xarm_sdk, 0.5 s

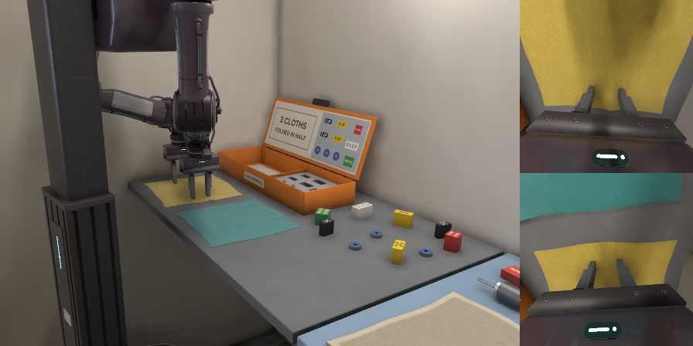R 276 81 813, 0 0 -100, -97 23 0, 38. L 315 246 813, 0 0 -100, -97 24 0, 43. Base. Camera -460 -1048 1278, 63 73 -29, 76 -65 1
right.set_servo_cartesian([275.9, 81.1, 813.4, -180.0, 0.0, -103.1])
right.set_gripper_position(293)
left.set_servo_cartesian([315.1, 245.7, 813.3, -179.9, -0.2, -103.7])
left.set_gripper_position(335)
base.move(0.0, 0.0, 0.0)

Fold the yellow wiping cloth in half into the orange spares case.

right.set_servo_cartesian([276.3, 80.1, 810.5, -180.0, 0.0, -103.1])
right.set_gripper_position(214)
left.set_servo_cartesian([314.6, 246.0, 809.7, -180.0, -0.3, -103.7])
left.set_gripper_position(249)
base.move(-0.1, -0.2, 0.0)
